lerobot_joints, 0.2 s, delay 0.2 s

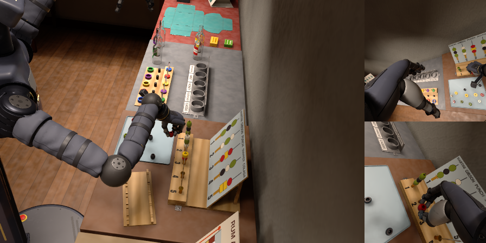R joints 65 37 -69 100 44 -72 48, 602 -122 1002, 0 0 -100, 98 21 0, 12, tips 15 32 124, 24 60 125, 6 58 125, -10 41 58, -22 41 52. L joints 139 21 -88 80 100 -98 60, 491 54 1453, 0 0 -100, -100 0 0, 96, tips 15 12 123, 21 -106 124, 4 -106 125, -13 -107 122, -28 -104 102. Torso joints 772. Base. Camera 195 -1145 1977, 31 71 -64, 94 -33 9
{"right_j1.pos": 64.6, "right_j2.pos": 37.1, "right_j3.pos": -69.2, "right_j4.pos": 99.7, "right_j5.pos": 44.1, "right_j6.pos": -71.7, "right_j7.pos": 47.7, "right_grip.pos": 12, "right_thumb_x.pos": 15.1, "right_thumb_y.pos": 32.4, "right_thumb_z.pos": 123.8, "right_index_x.pos": 23.6, "right_index_y.pos": 60.2, "right_index_z.pos": 125.2, "right_middle_x.pos": 5.9, "right_middle_y.pos": 58.2, "right_middle_z.pos": 124.9, "right_ring_x.pos": -10.0, "right_ring_y.pos": 41.0, "right_ring_z.pos": 57.8, "right_little_x.pos": -21.7, "right_little_y.pos": 40.6, "right_little_z.pos": 52.4, "left_j1.pos": 138.7, "left_j2.pos": 21.1, "left_j3.pos": -88.2, "left_j4.pos": 80.3, "left_j5.pos": 99.9, "left_j6.pos": -97.7, "left_j7.pos": 60.1, "left_grip.pos": 100, "left_thumb_x.pos": 15.0, "left_thumb_y.pos": 12.0, "left_thumb_z.pos": 123.1, "left_index_x.pos": 21.1, "left_index_y.pos": -105.6, "left_index_z.pos": 124.2, "left_middle_x.pos": 4.0, "left_middle_y.pos": -106.2, "left_middle_z.pos": 125.3, "left_ring_x.pos": -12.5, "left_ring_y.pos": -106.9, "left_ring_z.pos": 121.5, "left_little_x.pos": -28.1, "left_little_y.pos": -104.4, "left_little_z.pos": 102.2, "t1.pos": 772.1, "forward.pos": 0.0, "left.pos": 0.0, "turn_left.pos": 0.0}

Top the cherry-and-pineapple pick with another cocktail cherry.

{"right_j1.pos": 67.1, "right_j2.pos": 42.6, "right_j3.pos": -65.3, "right_j4.pos": 93.6, "right_j5.pos": 52.7, "right_j6.pos": -68.6, "right_j7.pos": 35.9, "right_grip.pos": 0, "right_thumb_x.pos": 17.1, "right_thumb_y.pos": 49.4, "right_thumb_z.pos": 117.8, "right_index_x.pos": 22.6, "right_index_y.pos": 51.2, "right_index_z.pos": 122.2, "right_middle_x.pos": 6.1, "right_middle_y.pos": 50.2, "right_middle_z.pos": 121.9, "right_ring_x.pos": -10.0, "right_ring_y.pos": 42.0, "right_ring_z.pos": 55.8, "right_little_x.pos": -21.7, "right_little_y.pos": 41.8, "right_little_z.pos": 50.9, "left_j1.pos": 138.7, "left_j2.pos": 21.1, "left_j3.pos": -88.2, "left_j4.pos": 80.3, "left_j5.pos": 99.9, "left_j6.pos": -97.7, "left_j7.pos": 60.0, "left_grip.pos": 100, "left_thumb_x.pos": 15.0, "left_thumb_y.pos": 12.0, "left_thumb_z.pos": 123.1, "left_index_x.pos": 21.1, "left_index_y.pos": -105.6, "left_index_z.pos": 124.2, "left_middle_x.pos": 4.0, "left_middle_y.pos": -106.2, "left_middle_z.pos": 125.3, "left_ring_x.pos": -12.5, "left_ring_y.pos": -106.9, "left_ring_z.pos": 121.5, "left_little_x.pos": -28.1, "left_little_y.pos": -104.4, "left_little_z.pos": 102.2, "t1.pos": 772.0, "forward.pos": -0.1, "left.pos": 0.0, "turn_left.pos": 0.0}
